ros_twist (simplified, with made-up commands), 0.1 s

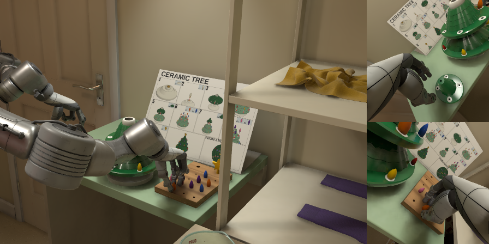R 689 -329 39, 14 -11 -98, 90 42 8, 19, tips 16 33 134, 26 68 136, 7 68 136, -11 43 71. L 515 46 109, 1 0 -100, -100 0 -1, 44, tips 14 -21 134, 25 -81 135, 7 -81 135, -11 -44 71. Base. Camera 86 -1229 655, 54 76 -36, 82 -57 2

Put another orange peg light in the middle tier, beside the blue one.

right_twist: {linear: {x: 0.000, y: 0.000, z: 0.000}, angular: {x: 0.00, y: 0.00, z: 0.00}}
right_gripper: {position: 0.010}
right_thumb: {thumb_x: 0.010, thumb_y: 0.030, thumb_z: 0.000}
right_index: {index_x: 0.000, index_y: -0.030, index_z: 0.000}
right_middle: {middle_x: 0.000, middle_y: -0.040, middle_z: 0.000}
right_ring: {ring_x: 0.000, ring_y: 0.000, ring_z: 0.000}
left_twist: {linear: {x: 0.000, y: 0.000, z: 0.000}, angular: {x: 0.00, y: 0.00, z: 0.00}}
left_gripper: {position: 0.044}
left_thumb: {thumb_x: 0.000, thumb_y: 0.000, thumb_z: 0.000}
left_index: {index_x: 0.000, index_y: 0.000, index_z: 0.000}
left_middle: {middle_x: 0.000, middle_y: 0.000, middle_z: 0.000}
left_ring: {ring_x: 0.000, ring_y: 0.000, ring_z: 0.000}
cmd_vel: {linear: {x: 0.000, y: 0.000}, angular: {z: 0.00}}
